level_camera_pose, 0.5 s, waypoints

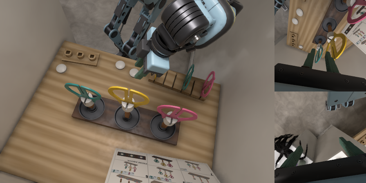R -407 435 1030, 0 100 0, 70 0 -71, 110. L 37 449 255, -35 94 0, -2 -1 -100, 30. Base. Camera 834, 6 92 38, 100 -7 0
R398609507500600500570500429110 L509612314465594500498499400030 B500500500

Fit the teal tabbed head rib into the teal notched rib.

L535633341484598490554500416030
